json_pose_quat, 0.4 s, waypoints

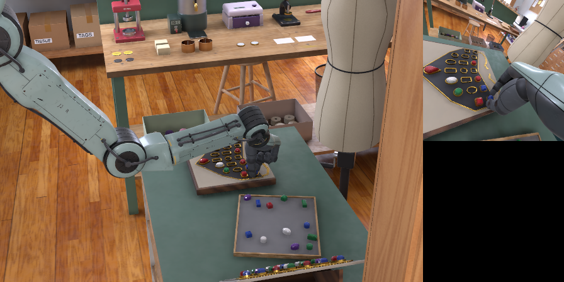R 725 107 46, -6 10 -99, 79 62 1, 4, tips 19 39 149, 21 71 150, 8 53 85, -13 49 75. Camera 53 -1232 993, 32 81 -49, 92 -39 -3
{"arm": {"position": [0.725, 0.107, 0.046], "rotation": [0.052, -0.435, -0.898, -0.033], "gripper": 0.004, "thumb": [0.019, 0.039, 0.149], "index": [0.021, 0.071, 0.150], "middle": [0.008, 0.053, 0.085], "ring": [-0.013, 0.049, 0.075]}}

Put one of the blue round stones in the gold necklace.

{"arm": {"position": [0.725, 0.107, 0.055], "gripper": 0.008, "thumb": [0.019, 0.035, 0.149], "index": [0.021, 0.075, 0.150], "middle": [0.008, 0.053, 0.084]}}
